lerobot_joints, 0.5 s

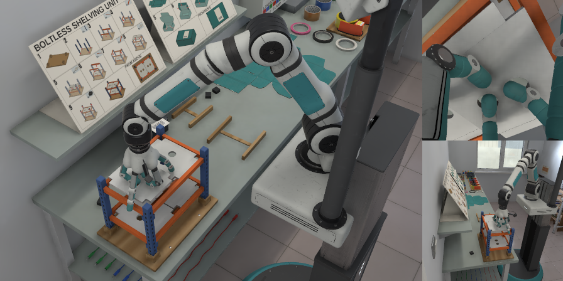R joints -39 26 105 0 50 40, 461 332 258, -1 -1 -100, 100 -2 -1, 21, tips 0 -16 129, 100 -33 140, 14 13 132, -15 13 132, -89 -29 145. Torso joints 824. Base. Camera -273 1051 1417, 41 -59 -70, -82 -57 1
{"j1.pos": -39.4, "j2.pos": 25.6, "j3.pos": 104.8, "j4.pos": 0.3, "j5.pos": 50.2, "j6.pos": 40.3, "grip.pos": 13, "thumb_x.pos": 0.0, "thumb_y.pos": -15.9, "thumb_z.pos": 129.1, "index_x.pos": 100.1, "index_y.pos": -32.6, "index_z.pos": 139.8, "middle_x.pos": 14.3, "middle_y.pos": 12.9, "middle_z.pos": 131.8, "ring_x.pos": -14.8, "ring_y.pos": 13.5, "ring_z.pos": 132.0, "little_x.pos": -88.9, "little_y.pos": -28.6, "little_z.pos": 145.2, "t1.pos": 824.5, "forward.pos": 0.0, "left.pos": 0.0, "turn_left.pos": 0.0}

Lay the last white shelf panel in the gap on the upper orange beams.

{"j1.pos": -41.2, "j2.pos": 28.3, "j3.pos": 102.5, "j4.pos": -4.4, "j5.pos": 52.9, "j6.pos": 45.1, "grip.pos": 4, "thumb_x.pos": 0.0, "thumb_y.pos": -16.1, "thumb_z.pos": 129.6, "index_x.pos": 100.0, "index_y.pos": -32.5, "index_z.pos": 140.3, "middle_x.pos": 8.5, "middle_y.pos": 11.6, "middle_z.pos": 129.2, "ring_x.pos": -9.1, "ring_y.pos": 12.0, "ring_z.pos": 129.4, "little_x.pos": -89.1, "little_y.pos": -29.0, "little_z.pos": 145.0, "t1.pos": 824.5, "forward.pos": 0.0, "left.pos": -0.3, "turn_left.pos": 0.0}
